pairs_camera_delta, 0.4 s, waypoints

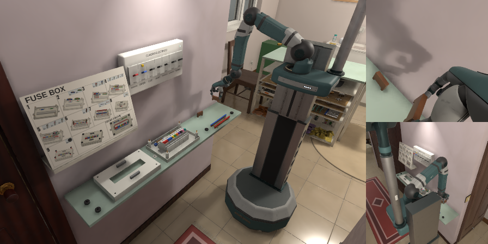R 242 -191 1709, -5 82 57, -80 -37 47, 30, tips 15 15 124, 16 76 125, 6 44 64. Base. Camera 936, 3 -83 -56

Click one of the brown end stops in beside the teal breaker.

position x=+0 y=+0 z=-1 grip=-15 thumb thumb_x=+2 thumb_y=+23 thumb_z=-5 index index_x=+2 index_y=-24 index_z=-6 middle middle_x=+0 middle_y=+0 middle_z=+0 | base forward=+123 left=+0 turn_left=+0.0
